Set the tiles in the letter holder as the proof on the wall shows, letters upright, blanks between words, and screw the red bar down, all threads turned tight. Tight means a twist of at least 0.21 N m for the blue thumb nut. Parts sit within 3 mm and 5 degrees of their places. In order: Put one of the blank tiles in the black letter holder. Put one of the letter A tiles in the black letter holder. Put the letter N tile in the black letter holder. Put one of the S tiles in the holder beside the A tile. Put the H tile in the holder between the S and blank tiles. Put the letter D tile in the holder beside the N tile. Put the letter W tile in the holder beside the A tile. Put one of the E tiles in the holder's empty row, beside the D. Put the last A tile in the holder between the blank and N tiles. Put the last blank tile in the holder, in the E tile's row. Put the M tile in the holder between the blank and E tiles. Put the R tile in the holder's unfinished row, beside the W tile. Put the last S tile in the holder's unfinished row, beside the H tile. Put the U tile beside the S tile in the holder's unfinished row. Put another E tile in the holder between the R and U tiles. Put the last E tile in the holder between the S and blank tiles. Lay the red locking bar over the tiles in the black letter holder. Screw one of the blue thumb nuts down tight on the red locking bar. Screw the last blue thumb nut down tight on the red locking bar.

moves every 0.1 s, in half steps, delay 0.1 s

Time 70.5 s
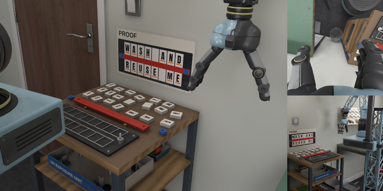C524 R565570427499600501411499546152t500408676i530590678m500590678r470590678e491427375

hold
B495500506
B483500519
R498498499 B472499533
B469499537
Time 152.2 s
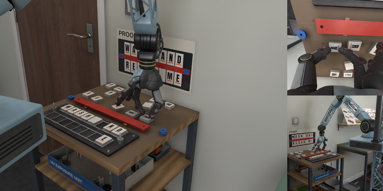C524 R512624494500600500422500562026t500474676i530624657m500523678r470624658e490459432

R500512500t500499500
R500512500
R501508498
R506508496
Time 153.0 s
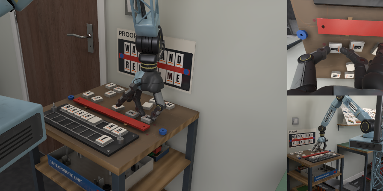C524 R514626493500600500422500563029t500473676i530625657m500526678r470624657e491460431

R504490495
R501484498
R500482500
R501488498
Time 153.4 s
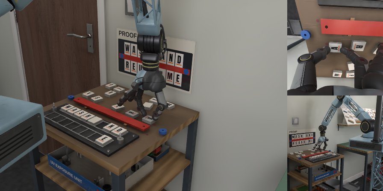C524 R514624492500600500422500563029t500473676i530625657m500526679r470624657e491458429

hold
hold
hold
R500502500t500497500m500503499
R500504500t500493500m500506499
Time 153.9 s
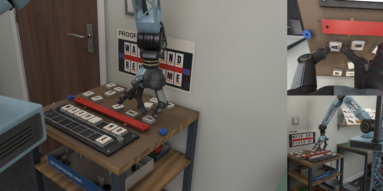C524 R515623491500600500422500563030t500473676i530625657m500526678r470624657e491458429

R500504500t500491500m500508500
R500506500
R500516500
R499526502
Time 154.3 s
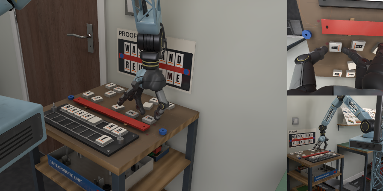C524 R515625491500600500422500563046t500464676i530625657m500533678r470624657e491459430

R499524502
R500514500
hold
hold
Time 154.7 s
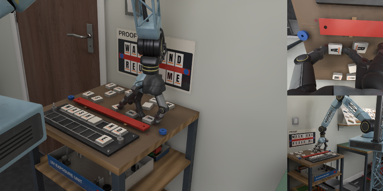C524 R515628492500600500422500563047t500464676i530625657m500534678r470624657e492461432

hold
Rt500503500m500496500
Rt500505500m500495500
Rm500495500
Rt500502500
Rt500506498i500496504m500489497r500496503
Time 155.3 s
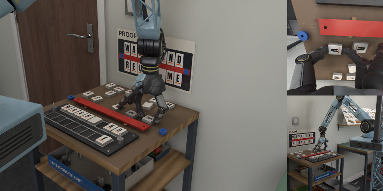C524 R514628492500600500422500563042t500467676i530625657m500532678r470624657e492461432

R500498500t500511497i500493506m500481494r500493506
R500484500t500514496i500493506m500478493r500492506
R498466499i500492506r500492506
R493460497500492500500t500515495i500492506m500479493r500492506
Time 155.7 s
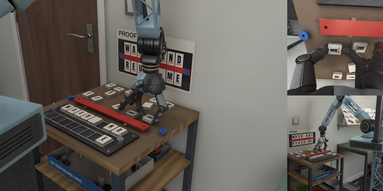C524 R514625491500600500422500563038t500468676i530617663m500529677r470616664e491459430

R483466493500480500500t500515496i500492506r500492505
R465474486500458500500i500492505r500492505
R444478478499436502500i500492505r500492505
R423484471499418502500i500492505r500492505
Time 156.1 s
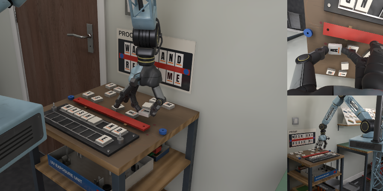C524 R507618489500600500407500537038t500468676i530607670m500529677r470606670e490453425

R414488468498406499500i500492504r500492505
R408494465498402499500r500492504
R410498466499402502500
R415504466499404502500i500495502
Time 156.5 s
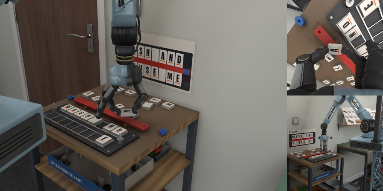C524 R488617482501600500406501467038t500468676i530599674m500529677r470597675e488448421

R418508467499412502500
R431512474497432501500
R451514482497452501500
R473512491499474502500
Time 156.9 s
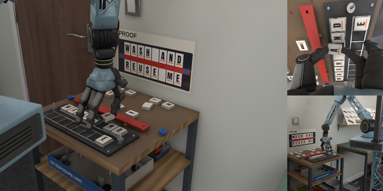C524 R474619476501600500436500423038t500468676i530595676m500529677r470596676e486448422

R489508496
R496504499
R498502499
hold
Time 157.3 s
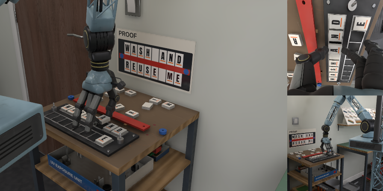C524 R472620476500600500439500421038t500468676i530595676m500529677r470596676e486449423

R501500498500500500500
hold
R500500500
R500502500
R500508500
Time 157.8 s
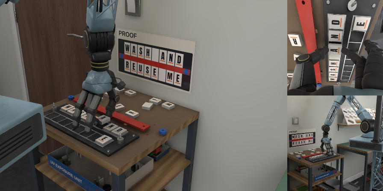C524 R472620476500600500439500421038t500468676i530595676m500529677r470596676e486449423

R500514500
R500518500
R500520500
R502514501
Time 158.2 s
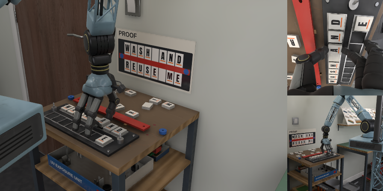C524 R472624476500600500439500421038t500468676i530595676m500529677r470596676e486451426

R502508501
hold
R500504500
hold
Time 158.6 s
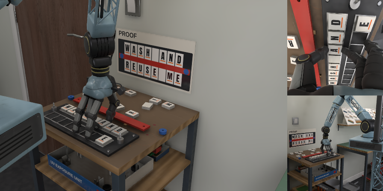C524 R472625476500600500439500421038t500468676i530595676m500529677r470596676e487452426

hold
R500502500t500511497m500484496r500499500
R500500500t500504499m500495499
Rt500499500m500501500r500501500
Rr500501500
